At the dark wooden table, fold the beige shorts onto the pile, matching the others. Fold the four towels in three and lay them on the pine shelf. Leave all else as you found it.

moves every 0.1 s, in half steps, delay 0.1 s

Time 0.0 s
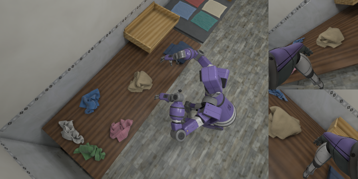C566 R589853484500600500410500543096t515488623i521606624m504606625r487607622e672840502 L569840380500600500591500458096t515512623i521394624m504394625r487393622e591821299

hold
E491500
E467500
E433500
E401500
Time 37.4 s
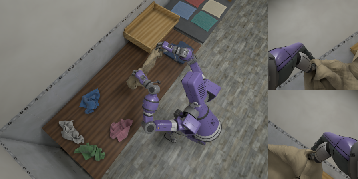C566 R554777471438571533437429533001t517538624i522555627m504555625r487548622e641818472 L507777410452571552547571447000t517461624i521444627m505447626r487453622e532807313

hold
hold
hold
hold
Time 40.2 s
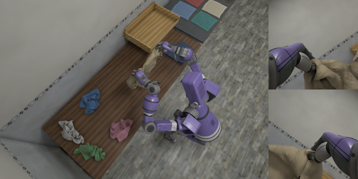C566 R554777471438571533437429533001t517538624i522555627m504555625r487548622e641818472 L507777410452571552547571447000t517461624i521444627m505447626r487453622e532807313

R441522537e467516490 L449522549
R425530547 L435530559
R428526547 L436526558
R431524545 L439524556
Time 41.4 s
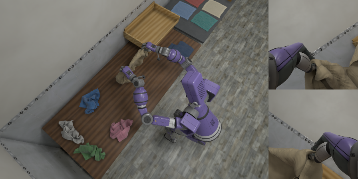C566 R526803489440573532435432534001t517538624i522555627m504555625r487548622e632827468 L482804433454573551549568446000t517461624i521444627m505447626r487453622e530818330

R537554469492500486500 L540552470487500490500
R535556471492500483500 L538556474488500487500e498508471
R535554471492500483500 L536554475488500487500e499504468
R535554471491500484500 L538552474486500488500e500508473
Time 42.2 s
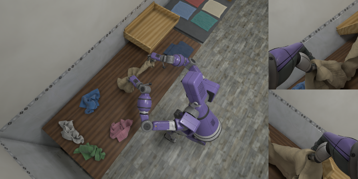C566 R545830474460589521421455541001t517538624i522554627m504554625r487548622e646836473 L501830419470589534559545433000t517461624i521445627m505447626r487453622e530825315

R548560464491496482500 L549558463485504486500
R548560464491496482500e527520502 L547560462485504486500
R547560462491496482500i497476489r500499500 L547560462485504486500
R547560462491496482500 L548560464483504488500e504506472
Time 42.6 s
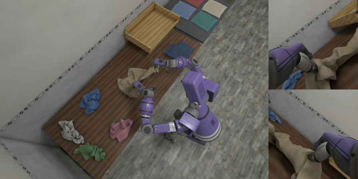C566 R554842467470594515415466541001t517538624i522554627m504554625r487548622e651840473 L511842411478594526560534428000t518461624i521445627m505447626r487453622e530827310

R548560464491496482500 L548560464484504489500
R548562461491496482500t502532485 L549560463486504488500
R547560462492496483500 L548560464485504486500
R548562461491496482500 L549562463485504486500
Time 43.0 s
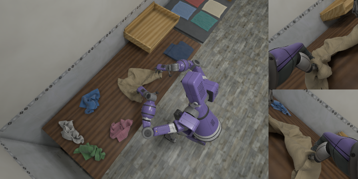C566 R565856458482598508410480540001t517538625i522554627m504554625r487547622e658843474 L522856402487598515560520423000t518461624i521445627m505447626r487453622e531830303

R547560462492496483500 L548560464486504488500
R543554465495494486500 L545556466488506491500
R541550469496494491500 L540550467490506493500
R540548470497494492500 L539548468492506493500e509508476
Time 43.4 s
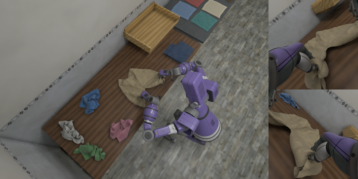C566 R576869450493600503408492537001t517538625i522554627m504554625r487547622e664847473 L533869394495600506559508419000t518461624i521445627m505447626r487453622e533834299

R539548468497492492500 L541548469494508495500e510508477
R540548467496492491500 L541548469494508495500e510510477
R540546470496492491500 L538546471494508495500
R522526483 L524526482
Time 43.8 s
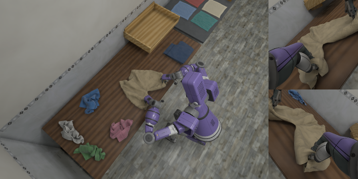C566 R585879442498600500405498532001t517538625i522554627m504554625r487547622e672849472 L542879387499600501554502416000t518461624i521445627m505448626r487453622e535836293

hold
L500502500499500498500
R500500500
hold
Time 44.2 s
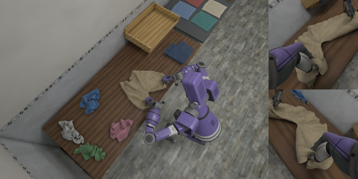C566 R587882441500600500405500531001t517538625i522554627m504554625r487547622e674850472 L544882386500600500553500415000t518461624i521445627m505448626r487453622e536837292

L500498500
hold
Rt502531485i497477490
R500502500t501519492i498488495m500500499r499508501 L500502500t500481492i499512495m499501498r499492501
R500504500t499496499i499509500m500512501r498522501 L499506498t498505499i500492500m499489500r499478501
R502506499t498479500i500523499m500518501r499526501 L500506497t497523500i500478499m499477501r498468501
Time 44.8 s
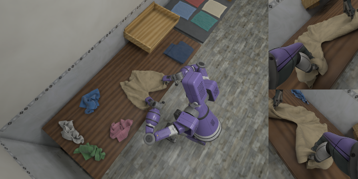C566 R587882441500600500405500531002t516538625i521554627m504555624r487551622e674850472 L544882386500600500553500415001t518461624i521444627m504446626r487449623e536837292

R503506500t499474500i499523499m500523500r500523499 L500506497t497527500m500480500r500479500
R501506502i500517498m500515500r502512499 L500506500i500483498m500486499r502492498
R501506502t500492500i500508499r502507499 L500506500t500508500m500492499r502496498
R503506500i500503500 L500506497
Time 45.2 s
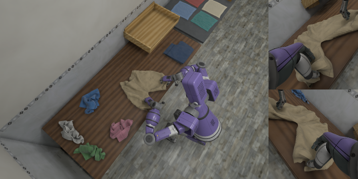C566 R587883441500600500405500531050t515513624i521578625m504579625r487578622e675850471 L544884385500600500553500415049t514487624i521421625m504423625r487424622e536838291

R502506499 L500506497i500499500
R500504500r500501500 L499506498t500499500
R501504502 L499506498
R503506500 L500504497
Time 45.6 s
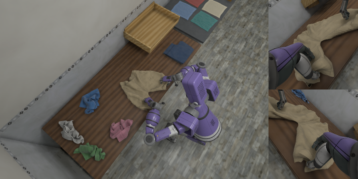C566 R587884441500600500405500531050t515514625i521580625m504579625r488579622e675850471 L544885385500600500553500415050t515486624i521420625m504421625r488420621e537838291

R503502500
R499482506 L494482499
R497460510 L490460500
R498450511 L487448500
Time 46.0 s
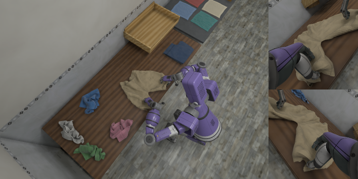C566 R588882442500600500405500531050t515514625i521580625m504579625r488580622e676850471 L543882385500600500553500415050t515486624i521420625m504421625r488420621e537837290

R496448515 L484448499
R485448534502502499500 L466448505500498500500
R477448552502504499500 L444450509500496500500
R473450560500506500500 L434450512500494500500e493476508
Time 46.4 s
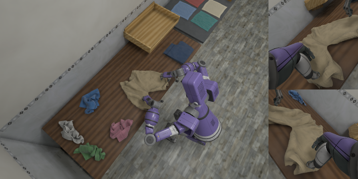C566 R585869449500600500405500533050t515514625i521580625m504579625r488580622e673844473 L535869385500600500555500416050t515486624i521420625m504421625r488420621e536832291

R471450562500506500500 L434448512500494500500
R471448562500506500500 L432448513498494501500
R472448559501506502500 L434450512500494503500
R471448562501506502500 L434450512501494502500
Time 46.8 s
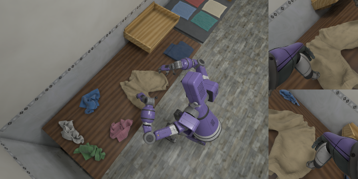C566 R579858463500600500407500537050t515514625i521580626m504579625r488580622e667840475 L520858388500600500558500419050t515486624i521420625m504421625r488420621e534828295

R475454556500504500500 L441452512
R485472534 L463472508500496500500
R494490512501502502500 L487490502
hold
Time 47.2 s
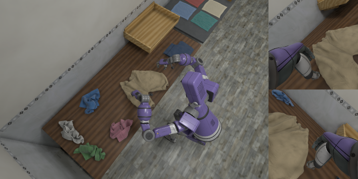C566 R575852471500600500408500538050t515514625i521580625m504579625r488580622e663837475 L512852390500600500560500420050t515486624i521420625m504420625r488420621e532826299

hold
E501502
E501518
E500547
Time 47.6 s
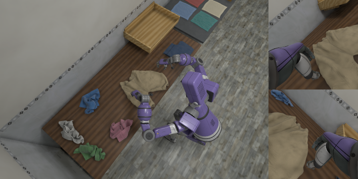C566 R575852471500600500408500539050t515514625i521580625m504579625r488580622e663838475 L512852390500600500561500420050t515486624i521420625m504421625r488420621e533826298

E500576
E500591
E500585
E500558
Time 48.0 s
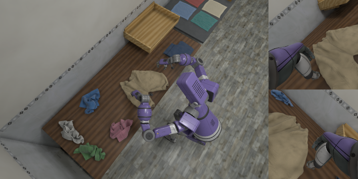C566 R575852471500600500408500539050t515514625i521580625m504579625r488580622e663838475 L512852390500600500561500420050t515486624i521420625m504421625r488420621e533826298

hold
hold
hold
hold
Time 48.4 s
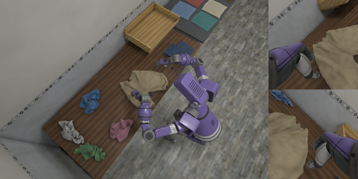C566 R575852471500600500408500539050t515514625i521580625m504579625r488580622e663838475 L512852390500600500561500420050t515486624i521420625m504421625r488420621e533826298

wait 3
E500486
E500461
E500435
E500424
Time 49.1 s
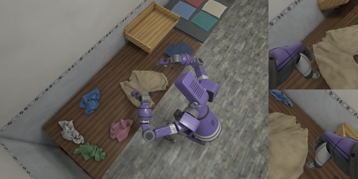C566 R575852471500600500408500539050t515514625i521580626m504579625r488580622e663838475 L512852390500600500561500420050t515486624i521420625m504421625r488420621e533826298

E500438
hold
hold
hold
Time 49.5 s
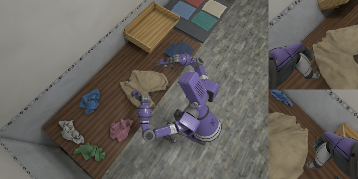C566 R575852471500600500408500539050t515514625i521580625m504579625r488580622e663838475 L512852390500600500561500420050t515486624i521420625m504421625r488420621e533826298

hold
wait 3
B504501499
B515505498
B530511496
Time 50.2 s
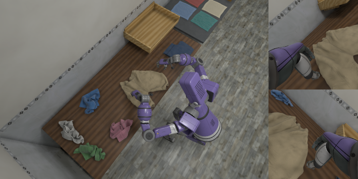C566 R575851471499600500408499539050t515514625i521580625m504579625r488580622e663838475 L512851390500600500560500420050t515486624i521420625m504421625r488420621e532826299

B542515494
B547516494
B544515494
B534512495
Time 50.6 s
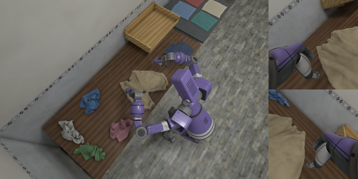C566 R557852479500600500409500541050t515514625i521580626m504579625r488580622e644838482 L493852399500600500559500419050t515486624i521420625m504420625r488420621e510826308

B520507497
hold
hold
hold
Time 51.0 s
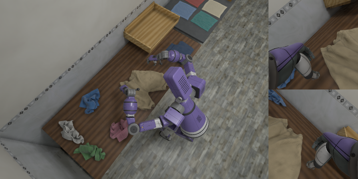C566 R551852482500600500409500541050t515514625i521580625m504579625r488580622e640838484 L486852402500600500558500419050t515486624i521420625m504421625r488420621e504826311

hold
hold
hold
hold
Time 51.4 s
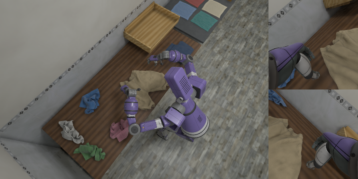C566 R552852482500600500409500541050t515514625i521580625m504579625r488580622e640838484 L487852402500600500559500419050t515486624i521420625m504421625r488420621e505826310

R465518497500492500500 L490520536500506500500
R425536496500484500500 L476542573500512500500
R409546495500480500500 L471552589500516500500
R414542494500482500500 L473548585500514500500
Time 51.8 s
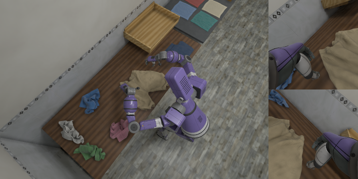C566 R544855481500600500407500536050t515514625i521580626m504579625r488580622e633840483 L484856410500600500555500416050t515486624i521420625m504420625r488420621e503828317

R418540493500482500500 L476544583501514502500
R413542493501480502500 L474548587501514502500
R414542494501482502500 L473548585501514502500e506516582
R419540495501482502500 L475546581501514502500e511512581
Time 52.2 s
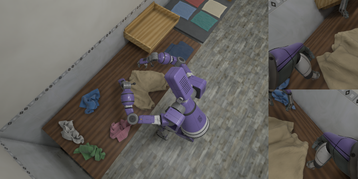C566 R523866480500600499402500520050t515514625i521580626m504579625r488580622e614844478 L478868431501600500544499410050t515486624i521420625m504420625r488420621e503834340

R449524497 L484528548501508502500e509508549
R483508498501496502500 L495510517e502500516
Le500498500
hold
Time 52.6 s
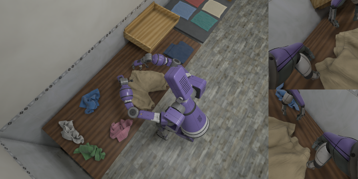C566 R514870479500600500401500513050t515514625i521580626m504579625r488580622e609844476 L475873440500600500539499408050t515486624i521420625m504420625r488420621e504834346

hold
R485520504 L496518508
R473538508 L492532516
R468546508 L491540517
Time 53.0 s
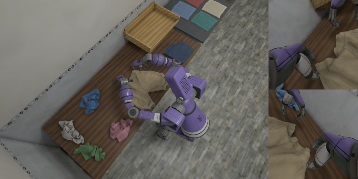C566 R512873479500600500401500514050t515514625i521580626m504579625r488580622e607845474 L475875441500600500540500408050t515486624i521420625m504420625r488420621e505836348

R471544508e481496492 L491538517
R484536505e492492499 L495532509
R497526502 L500524503
R502524499 L500520500
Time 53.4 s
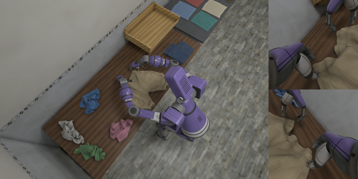C566 R507882481500600500401500514050t515514625i521580626m504579625r488580622e604845473 L473883444500600500540500408050t515486624i521420625m504420625r488420621e506839351

R502524499 L502522499
R503524500 L500522500
R503522500 L499520498
R502522499 L500520500
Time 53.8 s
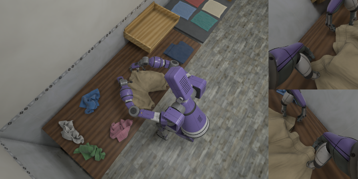C566 R507887481500600500401500514050t515514625i521580626m504579625r488580622e605848473 L473888443500600500540500408050t515486624i521420625m504420625r488420621e506841351

R500522500 L500520497
R500514500 L500514500
L500504500
hold
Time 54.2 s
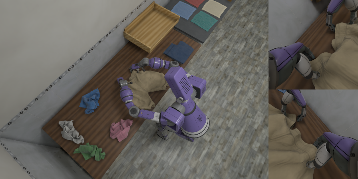C566 R507890481500600500401500514051t515514625i521580626m504579625r488580622e605849472 L473891443500600500540500408050t515486624i521420625m504420625r488420621e507843351

hold
Rt500503500i500497500m500498500r500497500 Lt501497500i500502500m500503500r500503500
Rt500505500i500495500m500495500r500495500 Lt501495500i500505500m500505500r500505500
Ri500495500r500495500 Lm500505500r500505500
Rt500505500i500495500m500495500r500494500 Lt500495500i500504500m500505500r500505500
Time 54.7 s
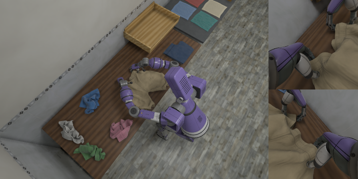C566 R508890481500600500401500514046t515515625i521576626m504576625r488576622e605849472 L473891443500600500540500408044t515483624i521424625m504424625r488424621e507843351

Rt500505500i500495500m500495500r500494500 Lt500496500i500504500m500505500r500505500
Rt500505500i500494500r500494500 Lt500496500i500504500m500505500r500505500
Rt500505500i500494500m500495500r500494500 Lt500496500i500504500m500505500r500505500
Rt500506500i500494500m500495500r500494500 Lt500495500i500504500m500505500r500505500
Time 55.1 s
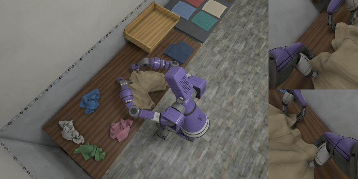C566 R508890481500600500401500514037t515518625i521569626m504570625r488568622e605849472 L473891443500600500540500408034t515479624i521429625m504431625r488430621e507843350

Rt500507499i500494499r500494500 Lt500495500i500504500m500505500r500505500
Rt500507499i500494500m500495500r500494500 Lt500495500i500504500m500505500r500505500
Rt500507499i500495500m500495500r500494500 Lt500494500i500504501m500506500r500505500
Rt500506500i500496500m500495500r500494500 Lt500494500i500504501m500506500r500505500
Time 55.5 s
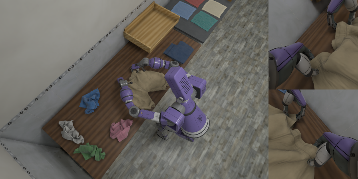C566 R508890481500600500401500514026t515522624i521562626m504564625r488561622e605849472 L473891443500600500540500408025t515476625i521434625m504436626r488437622e507843351

Ri500494500m500495500r500494500 Lt500493500i500505500m500506500r500505500
Rt500506500m500495500r500494500 Lt500493499i500507499m500506499r500505500
Rt500507500i500494500m500495500r500494499 Lt500492499i500507499m500507499r500505500
Rt500508500i500493500m500495500r500494499 Lt500493499i500506500m500506499r500505500
